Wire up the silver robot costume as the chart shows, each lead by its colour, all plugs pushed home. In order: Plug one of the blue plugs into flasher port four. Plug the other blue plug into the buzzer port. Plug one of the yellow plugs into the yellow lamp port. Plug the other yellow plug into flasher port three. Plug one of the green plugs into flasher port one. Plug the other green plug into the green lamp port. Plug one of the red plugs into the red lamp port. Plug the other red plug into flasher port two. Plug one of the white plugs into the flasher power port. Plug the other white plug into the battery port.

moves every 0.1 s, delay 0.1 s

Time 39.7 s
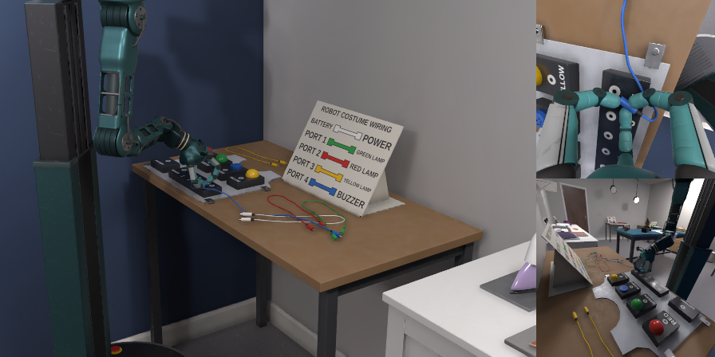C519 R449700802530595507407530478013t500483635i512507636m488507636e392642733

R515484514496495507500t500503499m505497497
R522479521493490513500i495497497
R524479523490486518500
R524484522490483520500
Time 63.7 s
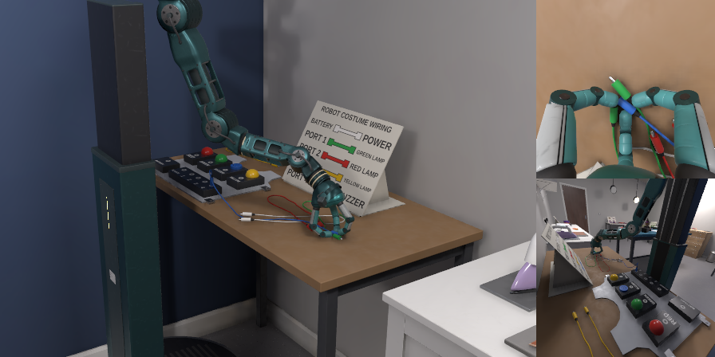C519 R549708719523595480430531564022t500480635i516509635m484509635e465640765

R499473501t500501500m499500501
R498457502
R495451505t500500501m499501501
R492457508
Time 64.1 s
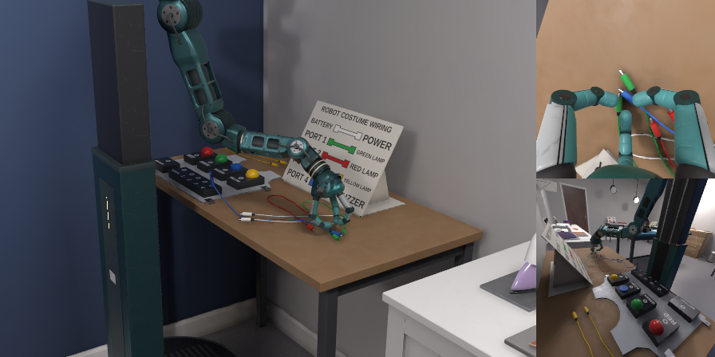C519 R548695720523595479430531564023t500480635i517510636m483510636e460641767

R490471509
R491488508
R494500506
R497505503
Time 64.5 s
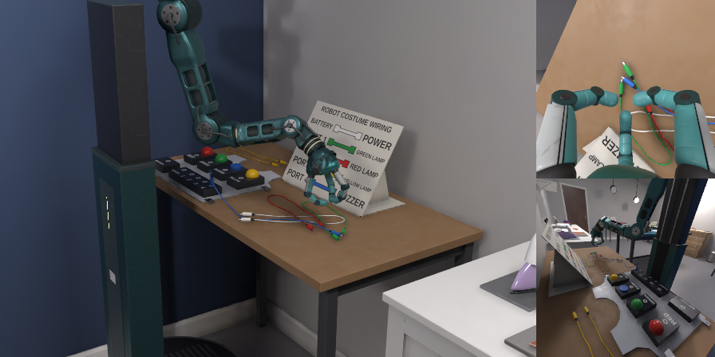C519 R545685723523595479430531564023t500480636i517510636m483510636e457642769

hold
R500501500
hold
hold
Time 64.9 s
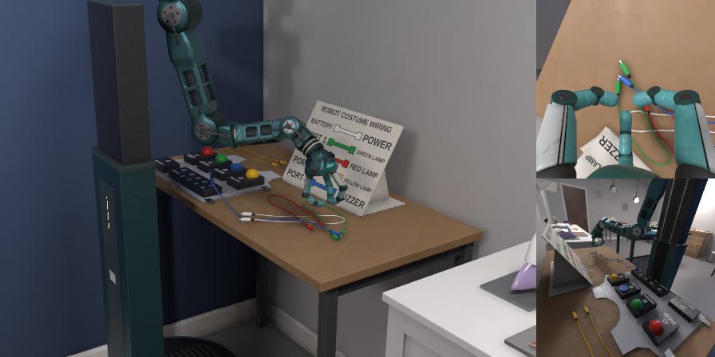C519 R544687724523595479429531564023t500480636i517510636m483510636e456642769

hold
R502509499500502500500
R505519497500506500500
R509531494500510500500
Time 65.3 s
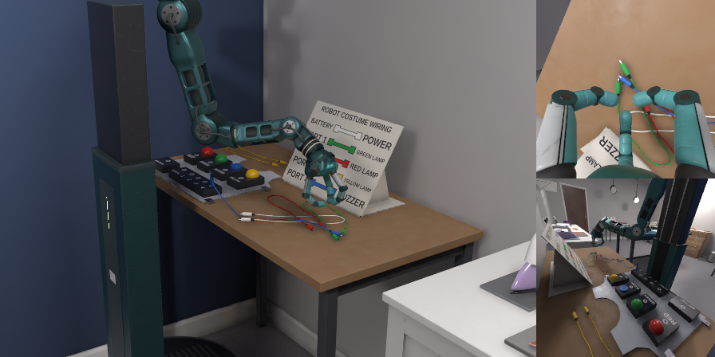C519 R544688724523595479430531565023t500480636i517510636m483510636e457642769

R511538493500512500500
R510537493500511500500
R508530494500508500500
R505520496
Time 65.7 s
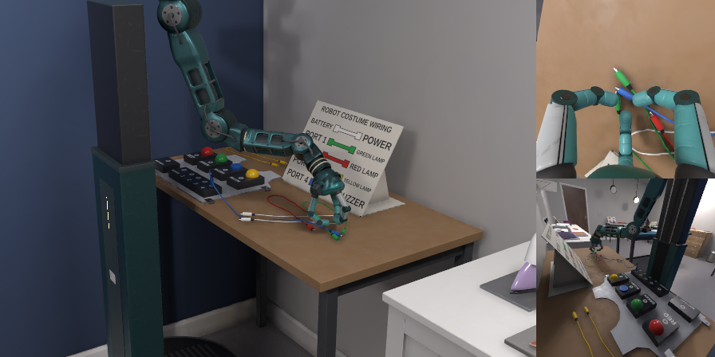C519 R549704720519595476442530576024t500480636i517510636m483510636e467639766

R502511498
R500504499
hold
hold
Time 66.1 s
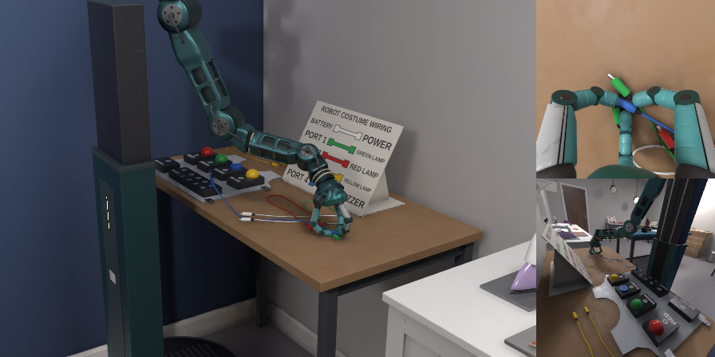C519 R550708719518595476443530577023t500480636i517510636m483510636e469638766

hold
R500501501
hold
hold
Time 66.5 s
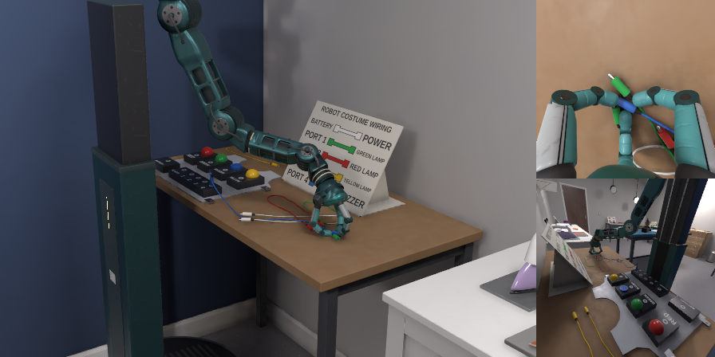C519 R550708720518595476443530577023t500480636i517510636m483510636e469638766

Ri501500501m499501501
hold
hold
hold
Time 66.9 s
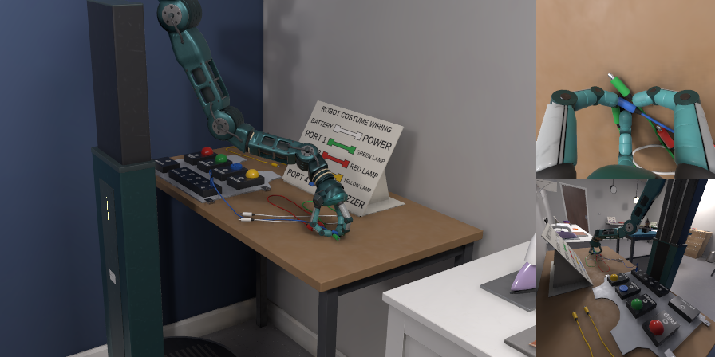C519 R550708720518595476443530577023t500480636i517510636m483510636e469638766

Rm498501501
Rt500502500i499499501m501499501
Rt500505500i496498500m504498500
Ri496498500
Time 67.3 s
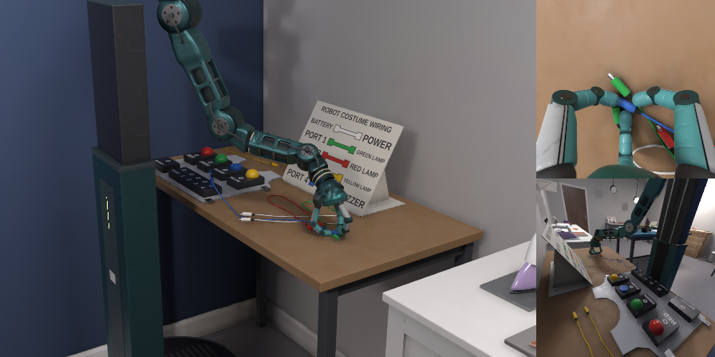C519 R550708720518595476443530577022t500481636i517510636m483510637e469638766

R500502500t500499500i496498500m505497500
Ri496497500m501500500
Ri495497500
hold
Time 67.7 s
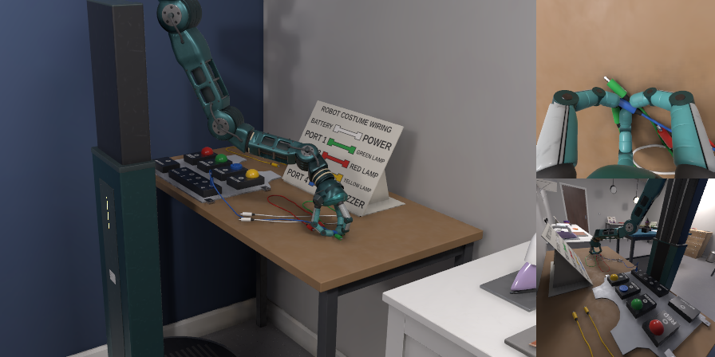C519 R550708720518595476443531577017t500481636i513508637m486508637e469638766

Ri499499499
Rt500503499i497498497m504498498
Rt500504498i495497496m506497497
hold
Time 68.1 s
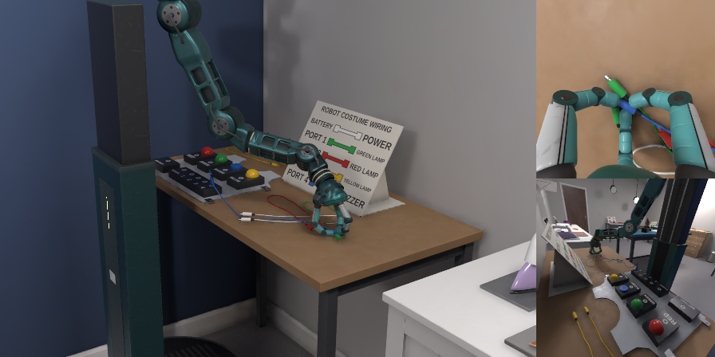C519 R550708720518595476443530577016t500482636i512507637m486508636e469638766

hold
hold
hold
hold
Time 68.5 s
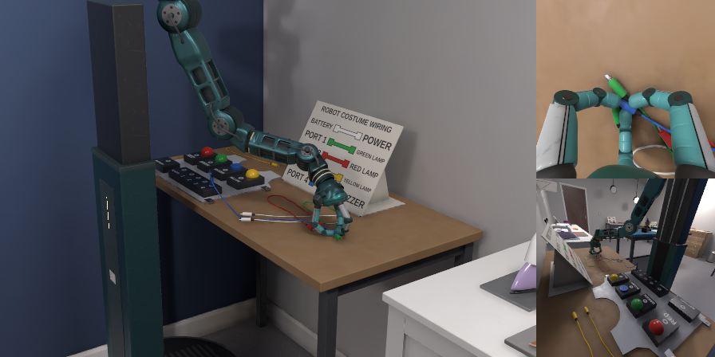C519 R550708720518595476443530577014t500483635i512507637m487508636e469638766

hold
R499498501
R499494502
R499488502
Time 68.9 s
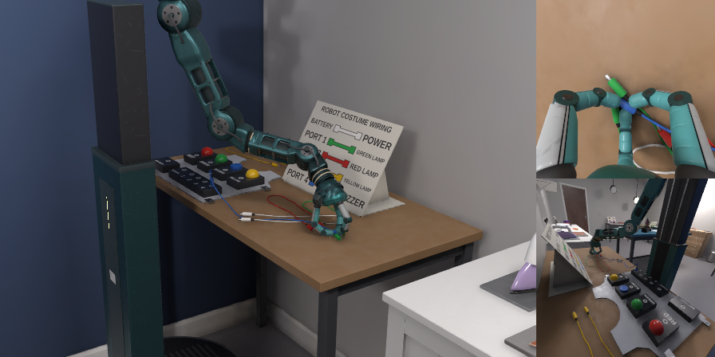C519 R549708720518595476443530577014t500483635i512507637m487508636e469638766

R498485502
R498487502t500502500i495497497
R498491501t500501500i497498498m503498499
R500494501
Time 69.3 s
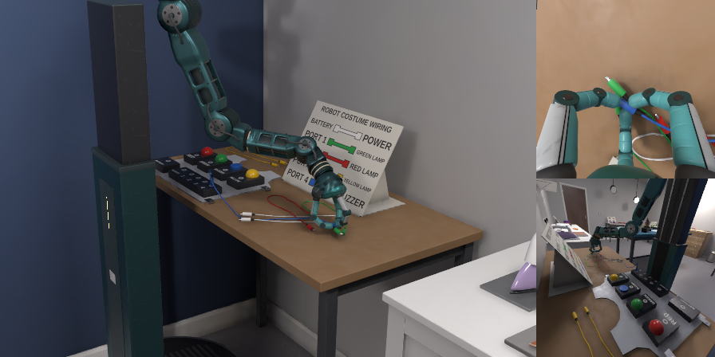C519 R548702721518595476443530577014t500483636i512507637m487508636e466639767

R500496500i496498498
R500498500
hold
hold
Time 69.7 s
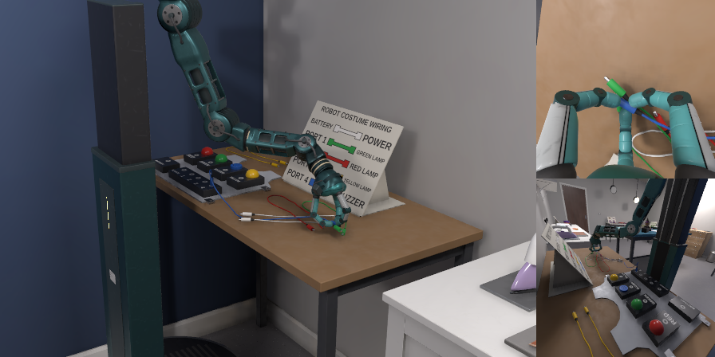C519 R548701721518595476443530577014t500483636i512507638m487508637e466639767

hold
Rt500502500i495497497m504498498
hold
Rt500502499
hold
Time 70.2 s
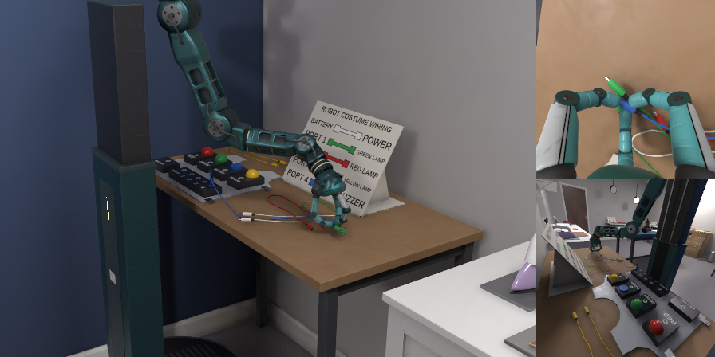C519 R548701721518595476443530577014t500483636i512507638m487508637e466639767

hold
hold
Ri495497496m505497497
hold
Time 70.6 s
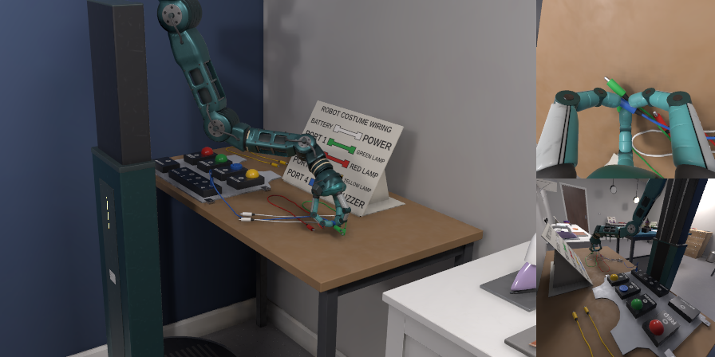C519 R548701721518595476443530577014t500483636i512507638m487508637e466639767

Rt500503498
R497501499
R494503498i494497496
R489506495
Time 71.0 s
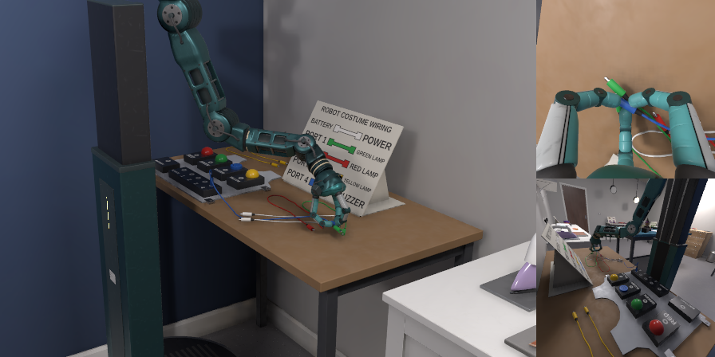C519 R548701721518595476443530577014t500483636i512507638m487508637e465640767

R485508493
R486510494
R491512497
R495512499
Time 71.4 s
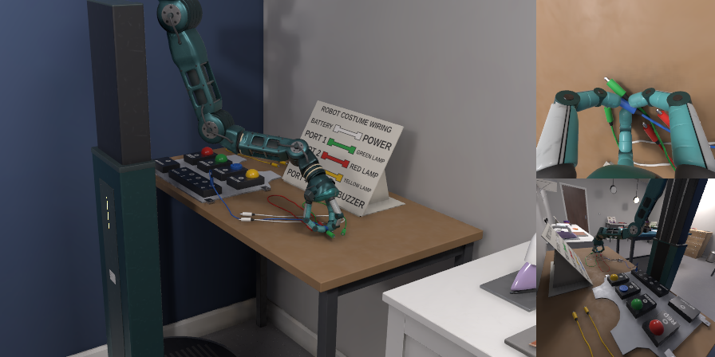C519 R543705718518595476443530577014t500483636i512507638m487508637e462641767

R499509500
R501505500
R500503500m506497497
hold
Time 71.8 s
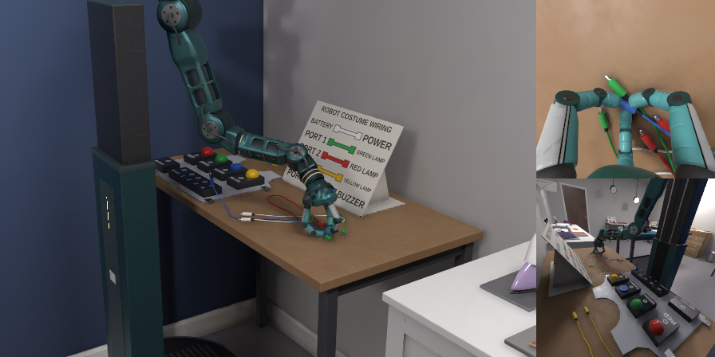C519 R542708718519595476443531576014t500484636i512507638m487507636e462641767

hold
hold
hold
Rt500501500i498499497m502499498
Rt500498500i503502498m498501499
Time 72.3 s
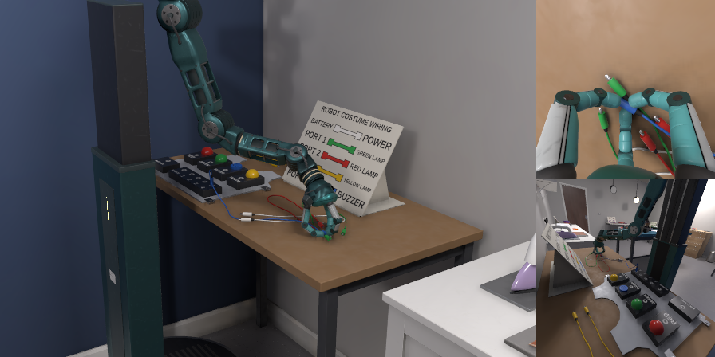C519 R542708718519595476443531577014t500484636i512507638m487507636e462641767

Rt500496501i505503499m495503500
Rt500496501i505503500
Rt500497501m496502501
hold
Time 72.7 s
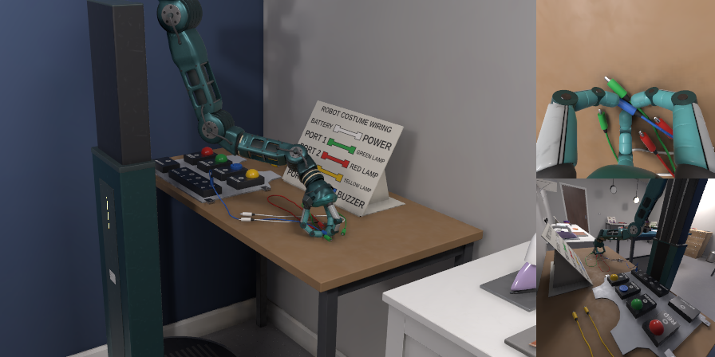C519 R542708718518595476443530577021t500480636i516509636m484509636e462641767

Ri502501501
Ri502501501
Ri502501501
Rt500501500i502501501
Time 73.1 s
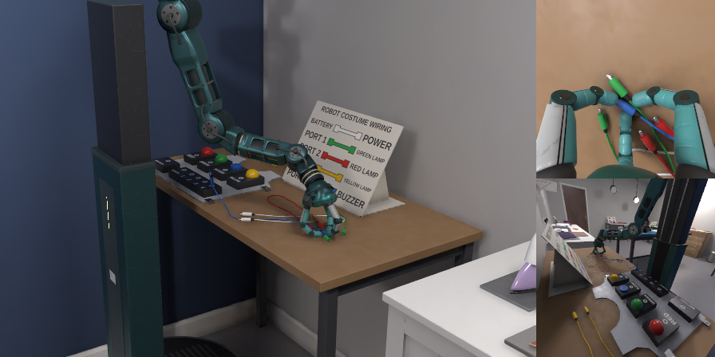C519 R542708718518595476443530577024t500479637i517510636m482510636e462641767

Ri502501501
Ri502501501
hold
R500499500t500496500i506503501m495503501
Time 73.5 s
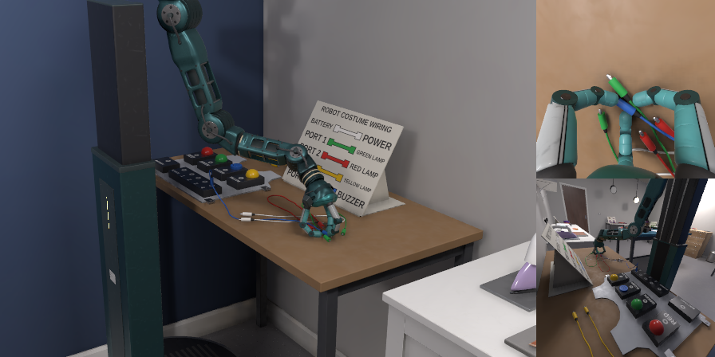C519 R542708718518595476443530577024t500480637i518510636m482510636e462641767

R500496500t500491500i512507501m490506501
R500491500500501500500i512507500m492505500
R501487499503503501500i505503500m496502500
R502486500507504504500t500498500i499499500
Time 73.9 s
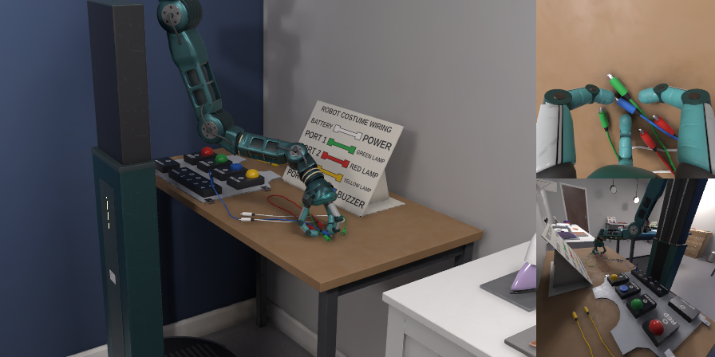C519 R542706718518595476444530577042t500472637i527516637m475515637e461641767

R504488500511506506500i497498500
R505491500513507507500
R505493500514508508500
R504493500515508508500
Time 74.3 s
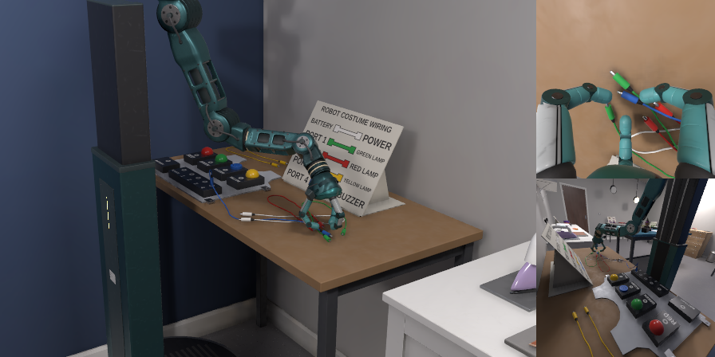C519 R543702718510599488449515584044t500470637i526515637m474515637e467638764

R504492501515508508500
R504492501514508508500
R504493500513507507500
R503494500512507506500
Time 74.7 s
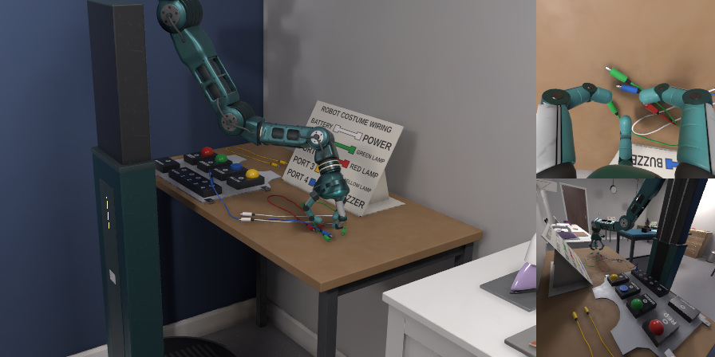C519 R545698720497599511460488591043t500470637i526515637m474515637e481630755

R502496500509505505500
R501497500506503504500
R501497500504502502500
R500498500503502501500
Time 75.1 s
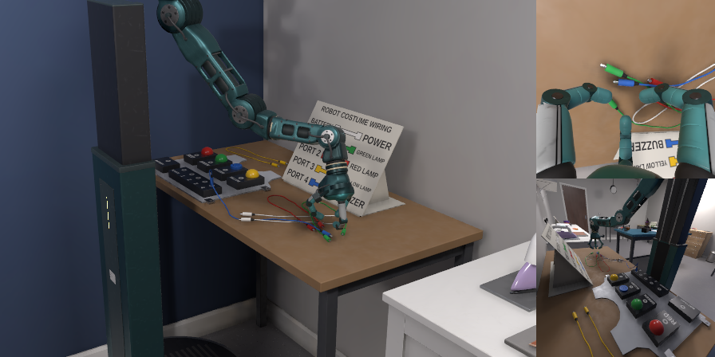C519 R545697720492597523467476591043t500470637i526515637m474515637e486625752

R500499500
hold
hold
hold
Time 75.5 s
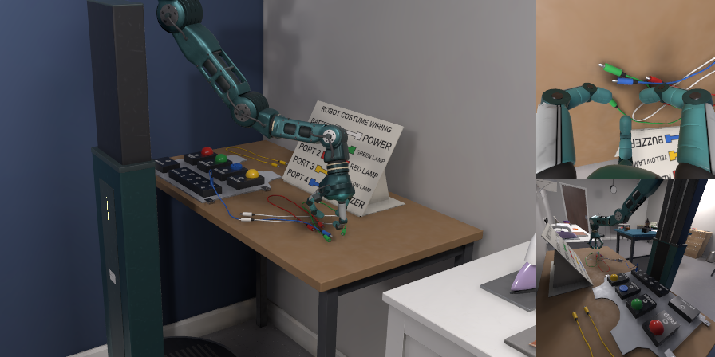C519 R545696720491596526469473591043t500470637i526515637m474515637e487624750

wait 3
R499505500
R498510499
R498516498
R498520498
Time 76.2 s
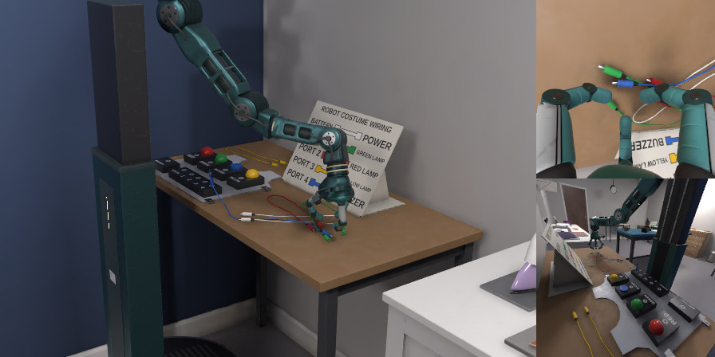C519 R545699720491596526468473591043t500470637i526515637m474515637e488623750

R498519499
R498514500
R494508502
R490503503
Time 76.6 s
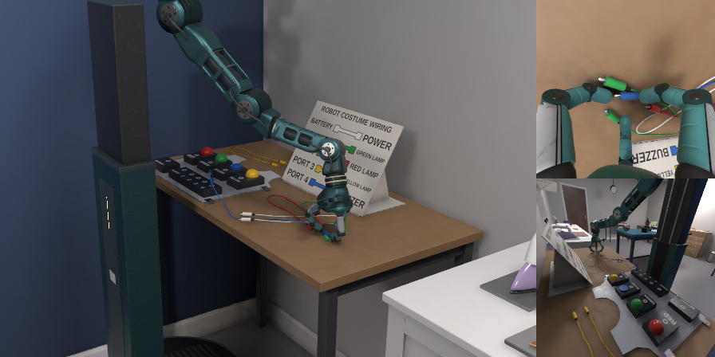C519 R544706719491596526469472591043t500470637i526515637m474515637e489621749

R488500504
R487499504
R487500505
R488501505
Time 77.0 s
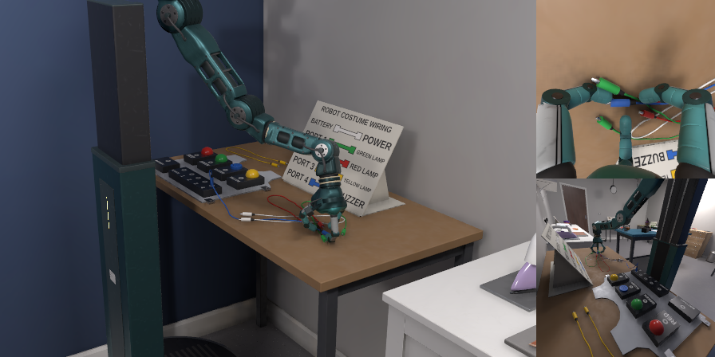C519 R540706721491596525469473591043t500470637i526515637m474515637e483627751

R489500505
R488500505
R487500505
R488500505
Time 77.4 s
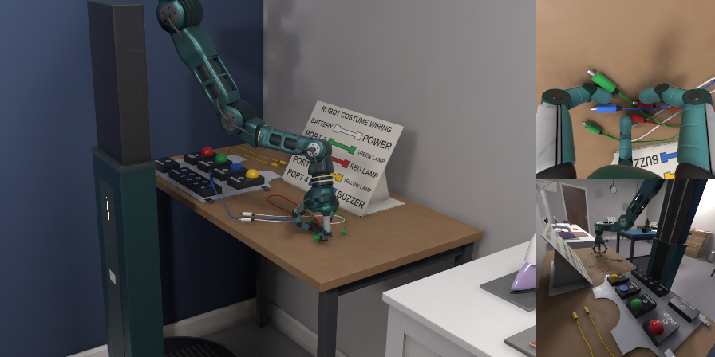C519 R535706723491596525468473591043t500470637i526515637m474515637e477632754

R490497504
R493495503
R498493501
R501491500
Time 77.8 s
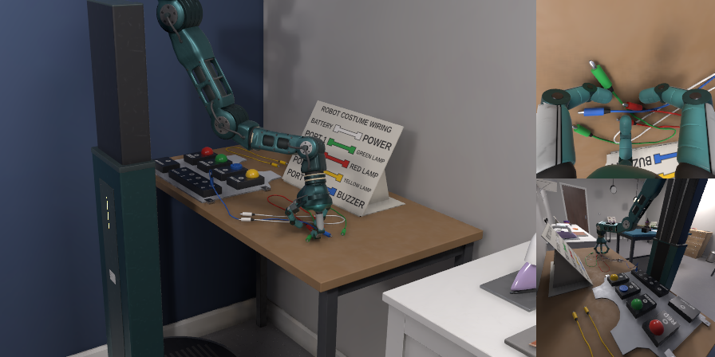C519 R530705724491596526468473591043t500470637i526515637m474515637e472635757

R503491500
R502494500
hold
hold
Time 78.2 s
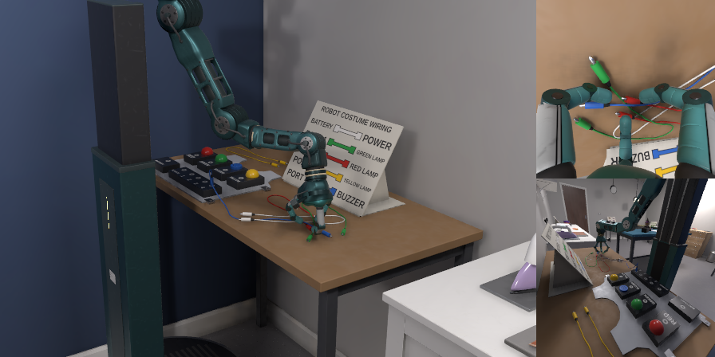C519 R531702724491596526468473591043t500470637i526515637m474515637e472635757

hold
R501486500499500500500t500506500i495497500m505497500
R503472500497500499500
R507463502488498495500i495497500m505497500
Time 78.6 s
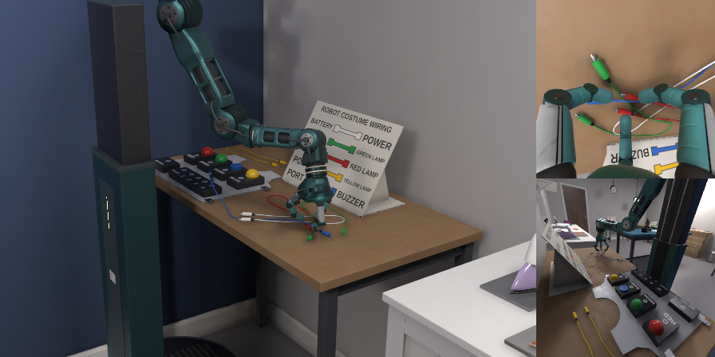C519 R531698724491597524468474591038t500473637i524514637m476514637e472635757

R510463504479497492500t500503500i495497500m505497500
R511473506475496490500
R510486506475496490500t500503500
R509497504478497492500t500501499i497498498m503498498
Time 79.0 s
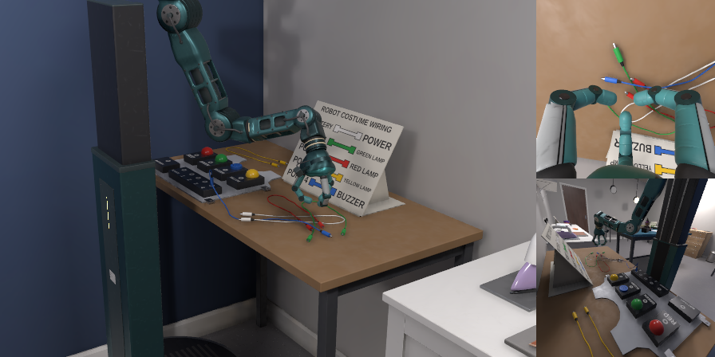C519 R536685725503600495463505593027t500478637i518511637m481511637e467639764

R508501502483498494500t500501500i500500499m501500500
R506504501489498496500t500501500
R504505501493498498500i501501501
R502504501
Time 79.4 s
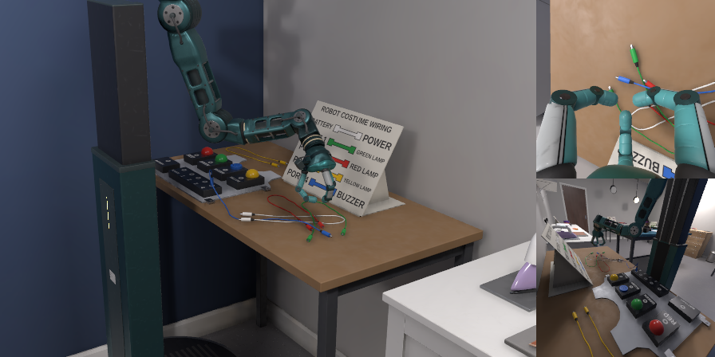C519 R539686725511596474462528588024t500479637i518510636m483510637e462641770

R501503501499500499500
hold
hold
hold
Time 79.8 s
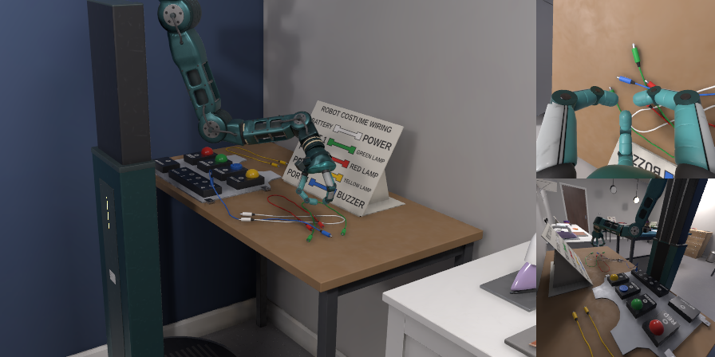C519 R539687725512595472462531587024t500479637i518510637m483510637e461641771

R501509497
R503519494
R505530490499499500500
R506537487
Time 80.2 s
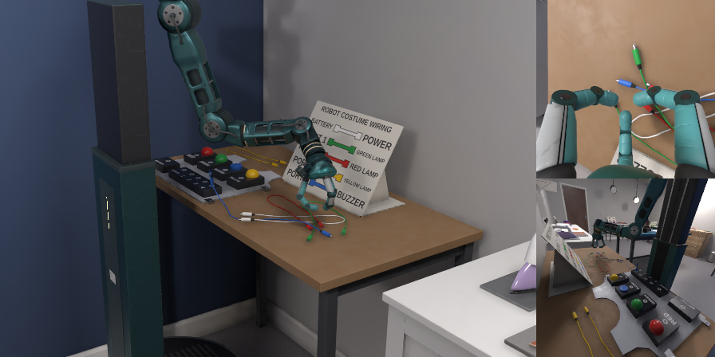C519 R540694723512595472461531587024t500480637i518510637m483510637e462641770

R505537488500499500500
R504531490
R503520494
R501511497
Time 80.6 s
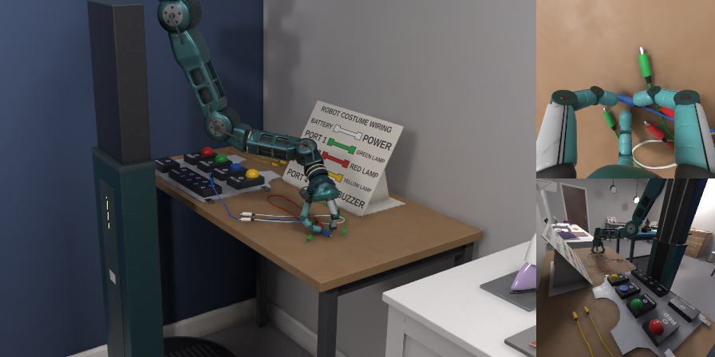C519 R542706719512595472460530587024t500480637i518510637m483510637e466639768

R500504499
hold
hold
hold
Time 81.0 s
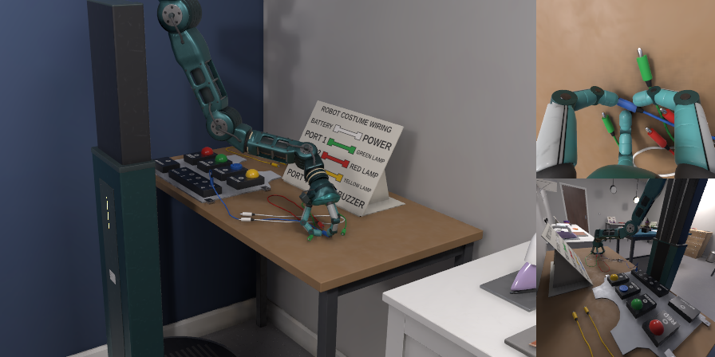C519 R542708718513595472461531587024t500480637i518510637m483510637e468639767

hold
R500501500
R500502500
hold
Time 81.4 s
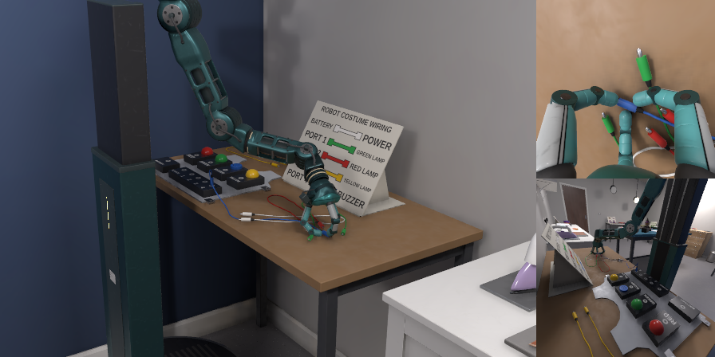C519 R542708718513595472461531587024t500480637i518510637m483510637e468639767

Rm499500500
hold
hold
hold
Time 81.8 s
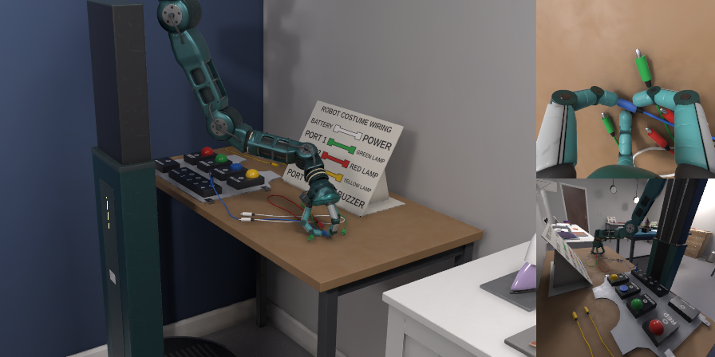C519 R542708718513595472461531587024t500480637i517510636m483510636e468639767

hold
Rt500505500i496498500m504498500
hold
Rt500505500i496498500m504498500
Rt500504500i496498500m504498500
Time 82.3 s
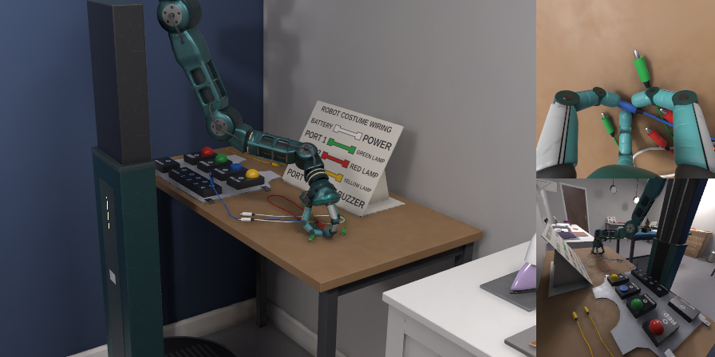C519 R542708718512595472461531587018t500483637i515509636m485509636e468639767

Rt500499500i496498500m500500501
Ri496498500m499500500
Rt500502498i498499498m503498498
Rt500505498i496498497m505497497
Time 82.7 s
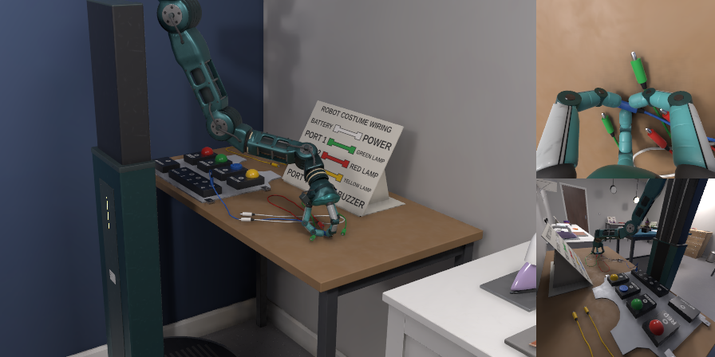C519 R542708718512595472461531587014t500484637i512507637m486508637e468639767

hold
R500501501
Rm505497497
hold
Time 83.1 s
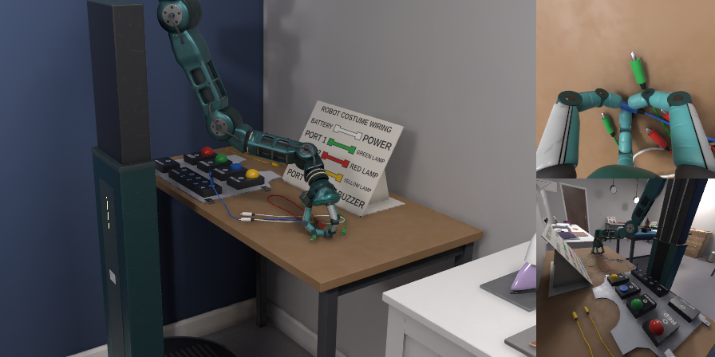C519 R542708718513595472461531587012t500485636i511507636m486508636e468639767

hold
hold
R498492504502505498500t500504498m506497497
R496481508504511495500
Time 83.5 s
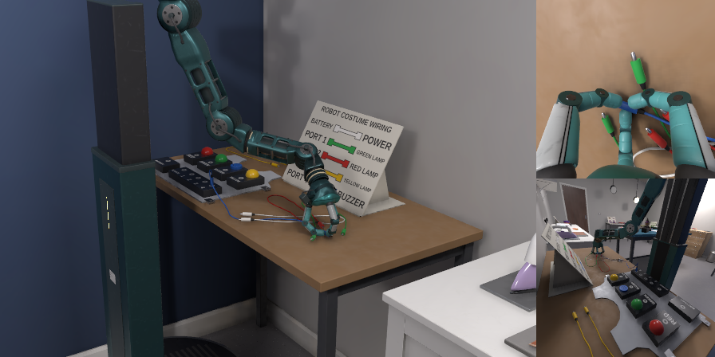C519 R542708718513595472461531587012t500485636i511507636m486508636e468639767

R493469515507519492500
R489464521510524490500
R484467526512526490500i496498497m506496496
R481475528513526490500
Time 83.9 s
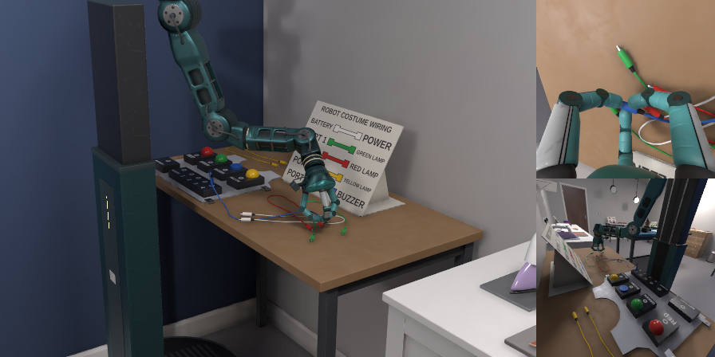C519 R539697724517596477486525596012t500486637i511507636m486508637e463641770

R479484532514526490500
R477491534515526489500
R475498536515525489500
R474503537515525490500
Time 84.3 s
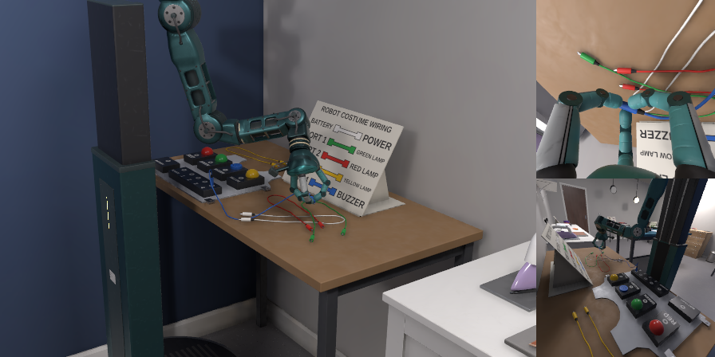C519 R530689739528596490530502595012t500486637i511507636m486508636e453643773

R473506539515526490500
R472508540515526490500
R471509541515525490500
R471509543515525490500
